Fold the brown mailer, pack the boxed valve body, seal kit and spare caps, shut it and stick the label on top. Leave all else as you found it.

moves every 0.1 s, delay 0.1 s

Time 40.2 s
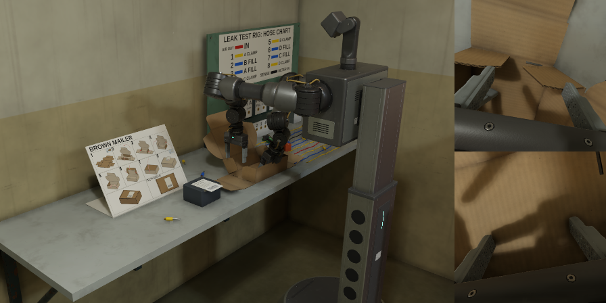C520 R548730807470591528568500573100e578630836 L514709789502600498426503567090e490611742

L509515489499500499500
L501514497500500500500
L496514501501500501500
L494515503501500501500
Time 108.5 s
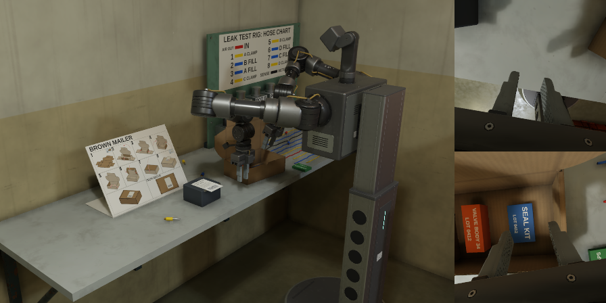C520 R550701814474594524566500575048e586600843 L519714743500600500567500574030e480619705

B493500502
B479500506
B464500510
B454499513
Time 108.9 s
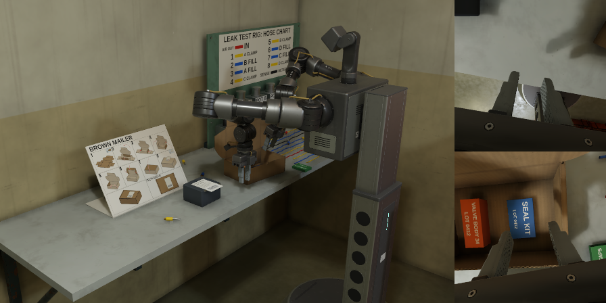C520 R553702811474594523566500575048e588600840 L522715739501600499566500575030e483619702

B452499514
B459500511
B473500506
hold
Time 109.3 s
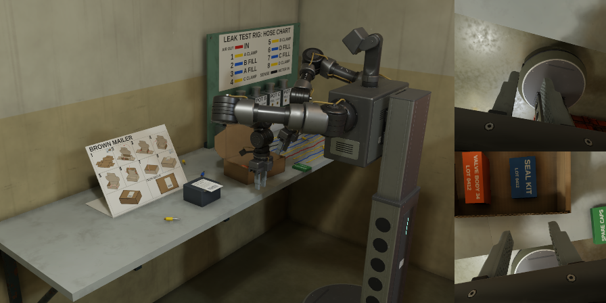C520 R566700793472593523563500578048e599600826 L538713721500600500564500577030e498619683

hold
hold
hold
hold
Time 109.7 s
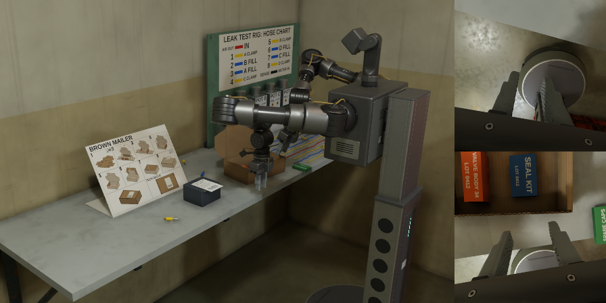C520 R565701794473594522563500578048e600600824 L537714722501600500563500577030e501619681

hold
hold
hold
hold
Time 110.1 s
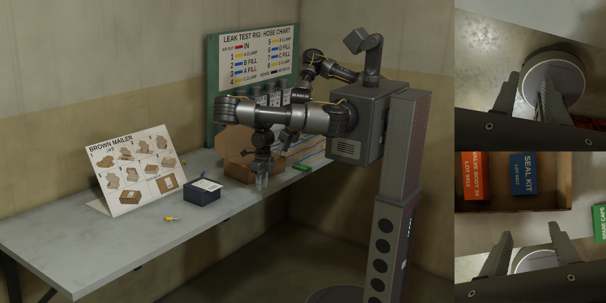C520 R565701794473594522563500578048e600600824 L538714721500600500563500577030e501619681

hold
R521501516499501499531
R540503534497503497500
R549504543496504496500
